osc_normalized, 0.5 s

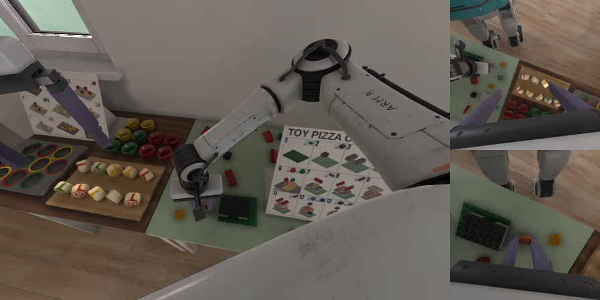R 335 -19 21, 0 0 -100, 24 97 0, 30. L 418 201 317, 0 0 -100, 0 100 0, 128. Base. Head -20 50. Camera 142 -26 533, 61 -22 -77, -34 -94 0

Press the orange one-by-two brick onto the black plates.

[-0.010, -0.047, 0.154, 0.000, 0.000, -0.027, 0.71, 0.000, 0.000, 0.000, 0.000, 0.000, 0.000, -1.00, 0.000, 0.000, 0.000, 0.000, 0.000]
